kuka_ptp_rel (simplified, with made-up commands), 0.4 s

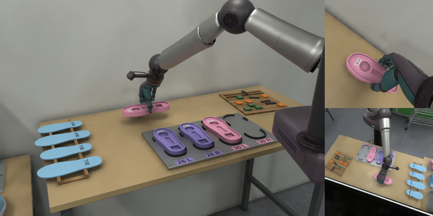R joints -56 68 -10 56 -24 28 54, 547 537 60, 0 0 -100, 94 33 0, 64, tips 15 7 125, 21 87 125, 4 85 125, -12 84 122, -27 83 109. Torso joints 749. Base. Camera -622 520 555, 92 -4 -40, -5 -100 -1

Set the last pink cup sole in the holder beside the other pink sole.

PTP_REL {A1 -7.67, A2 -5.44, A3 -10.64, A4 15.05, A5 0.78, A6 0.28, A7 18.29}
GRIP(46.5)
SET_thumb({thumb_x -0.1, thumb_y 1.0, thumb_z -0.4})
SET_index({index_x -0.4, index_y -1.1, index_z 0.0})
SET_middle({middle_x 0.0, middle_y -1.0, middle_z -0.7})
SET_little({little_x 0.6, little_y -1.3, little_z -0.2})
